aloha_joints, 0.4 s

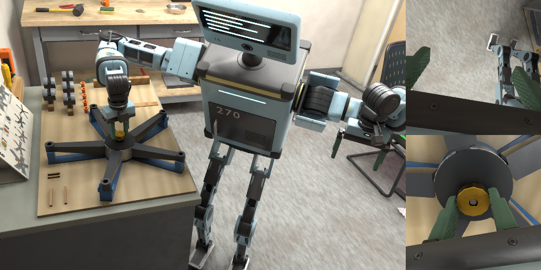R joints 59 94 -34 135 -87 87 165, 321 -397 104, 0 0 -100, -85 53 0, 40. L joints 158 86 -96 129 -63 116 -131, 297 398 275, 0 0 -100, 0 -100 0, 110. Torso joints 421. Base. Camera 1276 240 930, -77 -25 -58, -37 92 9
[2.758, 1.510, -1.678, 2.247, -1.101, 2.026, -2.295, 1.00, 1.031, 1.645, -0.595, 2.361, -1.526, 1.523, 2.875, 0.37, 0.421, 0.000, 0.000, 0.000]

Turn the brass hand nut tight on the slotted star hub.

[2.758, 1.510, -1.678, 2.247, -1.101, 2.026, -2.295, 1.00, 1.030, 1.645, -0.594, 2.362, -1.526, 1.523, 2.899, 0.50, 0.421, 0.000, 0.000, 0.000]
